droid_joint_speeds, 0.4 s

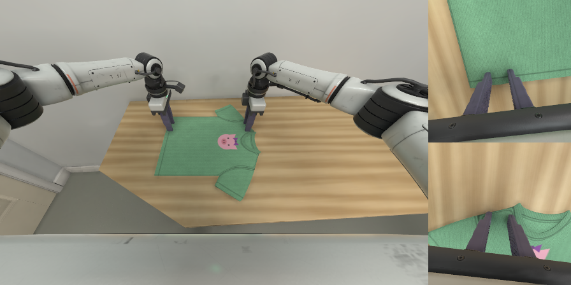R joints 81 21 -88 62 -97 85 -49, 579 -148 794, 0 0 -100, -100 0 0, 33. L joints 89 26 -103 64 -85 77 -52, 581 195 795, 1 0 -100, -100 -1 -1, 33. Torso joints 305. Base. Head 0 54. Camera 142 0 1265, 59 0 -81, 0 -100 0

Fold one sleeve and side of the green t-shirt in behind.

[0.00, 0.00, 0.00, 0.00, 0.00, 0.00, 0.00, 0.78, 0.00, 0.00, 0.00, 0.00, 0.00, 0.00, 0.00, 0.78, 0.000, 0.000, 0.000, 0.000, 0.00, 0.00]
